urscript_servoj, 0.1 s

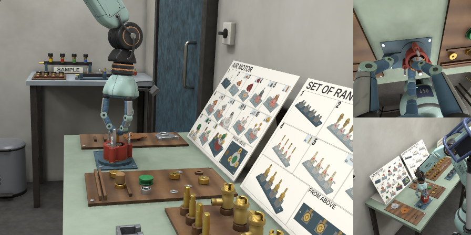R joints -10 17 120 -9 41 142, 372 45 80, -7 -10 -99, -57 -81 12, 22, tips 0 -41 147, 8 3 145, -7 2 145. Torso joints 277. Base. Camera 225 -1052 364, 27 94 -22, 96 -26 4
servoj([-0.1690, 0.2958, 2.0921, -0.1599, 0.7154, 2.4815])
rq_move(216)
set_thumb([0.000, -0.041, 0.147])
set_index([0.008, 0.003, 0.145])
set_middle([-0.007, 0.002, 0.145])
set_torso([0.277])
set_base([0.000, 0.000, 0.0000])

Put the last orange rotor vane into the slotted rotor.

servoj([-0.1684, 0.3032, 2.0940, -0.1616, 0.7062, 2.4827])
rq_move(219)
set_index([-0.005, 0.002, 0.140])
set_middle([0.006, 0.001, 0.139])
set_base([0.000, 0.000, -0.0001])
